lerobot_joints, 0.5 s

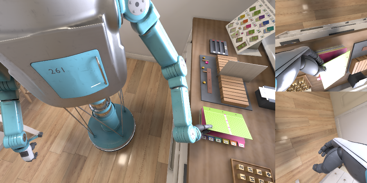R joints -22 18 7 79 2 -48 7, 145 -444 619, -51 -21 -84, 86 -24 -46, 40, tips 15 19 125, 21 74 125, 4 75 126. L joints 24 34 -36 74 -7 -91 -64, 408 510 833, 2 100 -8, -7 8 99, 0, tips 15 -41 124, 21 -52 125, 5 -51 125. Torso joints 381. Base. Camera 477 107 1464, -52 18 -84, 33 94 0
{"right_j1.pos": -22.5, "right_j2.pos": 18.2, "right_j3.pos": 7.0, "right_j4.pos": 79.4, "right_j5.pos": 1.7, "right_j6.pos": -47.7, "right_j7.pos": 6.8, "right_grip.pos": 42, "right_thumb_x.pos": 14.9, "right_thumb_y.pos": 19.4, "right_thumb_z.pos": 124.6, "right_index_x.pos": 21.1, "right_index_y.pos": 74.2, "right_index_z.pos": 125.3, "right_middle_x.pos": 4.1, "right_middle_y.pos": 74.5, "right_middle_z.pos": 125.6, "left_j1.pos": 23.9, "left_j2.pos": 33.6, "left_j3.pos": -35.9, "left_j4.pos": 74.1, "left_j5.pos": -7.0, "left_j6.pos": -91.3, "left_j7.pos": -64.2, "left_grip.pos": 0, "left_thumb_x.pos": 15.3, "left_thumb_y.pos": -41.0, "left_thumb_z.pos": 123.7, "left_index_x.pos": 20.5, "left_index_y.pos": -52.4, "left_index_z.pos": 124.6, "left_middle_x.pos": 4.6, "left_middle_y.pos": -51.4, "left_middle_z.pos": 125.4, "t1.pos": 381.3, "forward.pos": 0.0, "left.pos": 0.0, "turn_left.pos": 0.0}

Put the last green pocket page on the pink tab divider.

{"right_j1.pos": -22.5, "right_j2.pos": 18.2, "right_j3.pos": 7.0, "right_j4.pos": 79.4, "right_j5.pos": 1.7, "right_j6.pos": -47.7, "right_j7.pos": 6.8, "right_grip.pos": 42, "right_thumb_x.pos": 14.9, "right_thumb_y.pos": 18.8, "right_thumb_z.pos": 124.9, "right_index_x.pos": 21.1, "right_index_y.pos": 73.9, "right_index_z.pos": 126.0, "right_middle_x.pos": 4.2, "right_middle_y.pos": 74.7, "right_middle_z.pos": 125.6, "left_j1.pos": 22.1, "left_j2.pos": 34.3, "left_j3.pos": -35.8, "left_j4.pos": 75.4, "left_j5.pos": -7.9, "left_j6.pos": -88.6, "left_j7.pos": -61.8, "left_grip.pos": 0, "left_thumb_x.pos": 15.6, "left_thumb_y.pos": -63.0, "left_thumb_z.pos": 113.8, "left_index_x.pos": 19.8, "left_index_y.pos": -39.3, "left_index_z.pos": 118.6, "left_middle_x.pos": 4.9, "left_middle_y.pos": -42.4, "left_middle_z.pos": 120.9, "t1.pos": 381.3, "forward.pos": -0.1, "left.pos": 0.0, "turn_left.pos": 0.0}
